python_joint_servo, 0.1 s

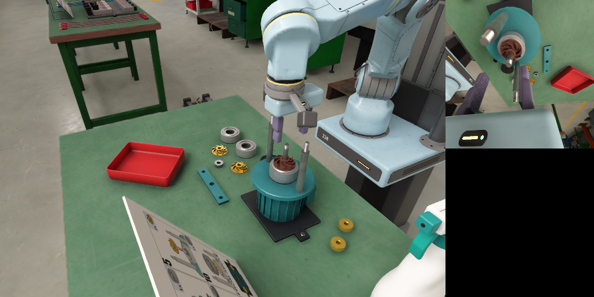R joints -44 39 -40 70 -4 95 66, 596 225 1041, -1 0 -100, 100 3 -1, 52. Torso joints 452. Camera 901 626 1364, -33 -74 -58, -90 43 -2
arm.servo_j([-0.769, 0.679, -0.700, 1.229, -0.072, 1.662, 1.145])
arm.gripper.move(0.052)
torso.move(0.452)

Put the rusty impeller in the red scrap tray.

arm.servo_j([-0.758, 0.698, -0.700, 1.217, -0.057, 1.655, 1.159])
